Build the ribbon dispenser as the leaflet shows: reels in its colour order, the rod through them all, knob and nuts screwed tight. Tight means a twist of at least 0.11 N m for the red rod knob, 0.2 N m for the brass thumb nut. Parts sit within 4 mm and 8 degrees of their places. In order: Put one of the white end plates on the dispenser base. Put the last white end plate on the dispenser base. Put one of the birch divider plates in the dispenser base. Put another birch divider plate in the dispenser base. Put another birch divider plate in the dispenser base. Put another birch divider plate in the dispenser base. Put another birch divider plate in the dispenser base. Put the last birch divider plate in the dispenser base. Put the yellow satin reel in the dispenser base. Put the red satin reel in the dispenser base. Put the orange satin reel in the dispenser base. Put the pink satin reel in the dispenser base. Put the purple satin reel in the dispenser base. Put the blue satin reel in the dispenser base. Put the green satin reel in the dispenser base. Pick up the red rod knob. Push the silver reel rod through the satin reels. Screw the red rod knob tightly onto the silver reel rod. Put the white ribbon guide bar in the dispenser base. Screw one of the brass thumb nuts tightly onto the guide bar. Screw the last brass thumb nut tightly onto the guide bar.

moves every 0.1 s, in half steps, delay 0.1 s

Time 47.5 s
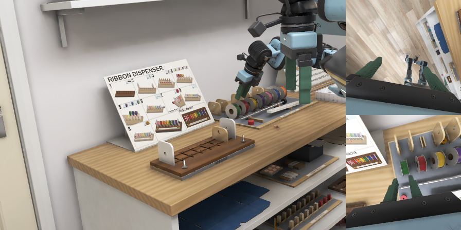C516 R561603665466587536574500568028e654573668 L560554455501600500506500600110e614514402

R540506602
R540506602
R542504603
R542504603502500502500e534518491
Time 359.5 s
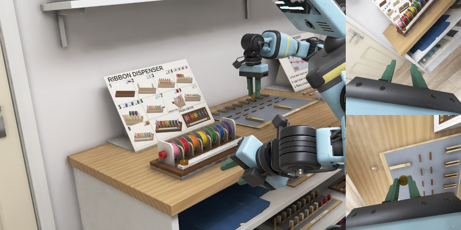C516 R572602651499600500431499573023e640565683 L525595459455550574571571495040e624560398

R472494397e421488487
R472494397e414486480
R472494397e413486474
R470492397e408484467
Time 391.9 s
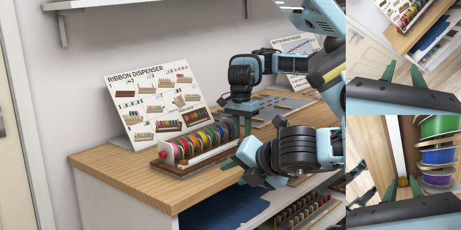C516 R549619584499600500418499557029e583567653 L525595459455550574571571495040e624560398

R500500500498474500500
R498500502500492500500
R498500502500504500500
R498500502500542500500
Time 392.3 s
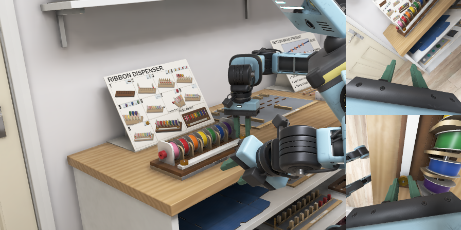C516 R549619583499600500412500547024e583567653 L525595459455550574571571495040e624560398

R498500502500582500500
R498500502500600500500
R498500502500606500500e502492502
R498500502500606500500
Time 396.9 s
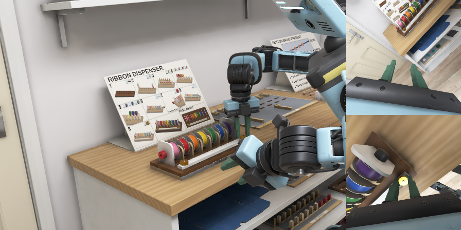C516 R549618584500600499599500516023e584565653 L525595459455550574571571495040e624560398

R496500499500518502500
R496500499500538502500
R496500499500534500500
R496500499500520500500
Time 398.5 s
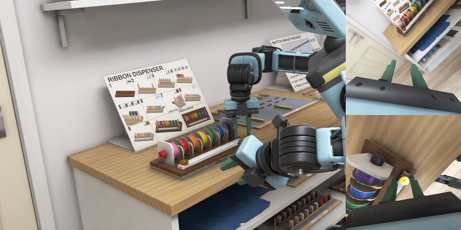C516 R549618584499600499600501495033e584565653 L525595459455550574571571495040e624560398

R500460500
R500444500
R500426500
R498414500500500500527
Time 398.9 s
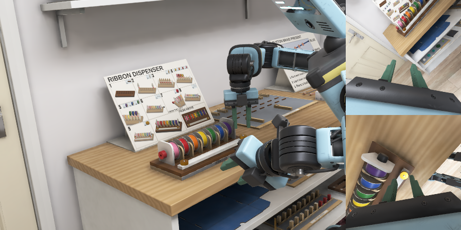C516 R549606584499600499600501495033e584559653 L525595459455550574571571495040e624560398

R498418500e503450490
R500434500
R500454500
R500472500e505472495
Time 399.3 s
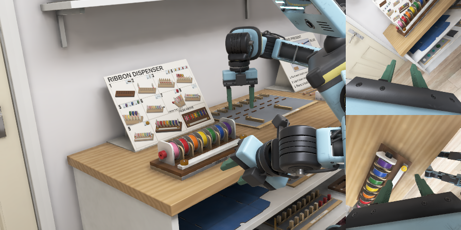C516 R549591584499600499600501496060e585550652 L525595459455550574571571495040e624560398

R500486500
hold
hold
hold
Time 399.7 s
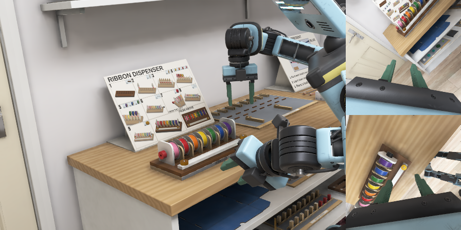C516 R549589584499600499600501496060e586548651 L525595459455550574571571495040e624560398

hold
hold
hold
hold
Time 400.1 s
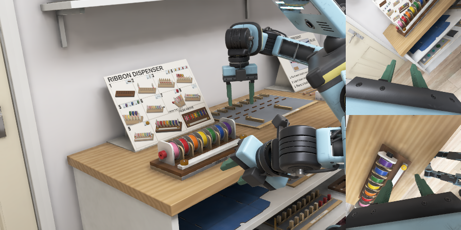C516 R549589584499600499600501496060e586548651 L525595459455550574571571495040e624560398

hold
hold
hold
hold
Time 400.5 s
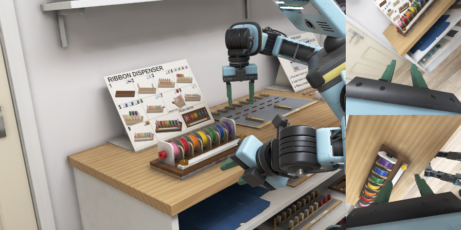C516 R549589584499600499600501496060e586548651 L525595459455550574571571495040e624560398

done
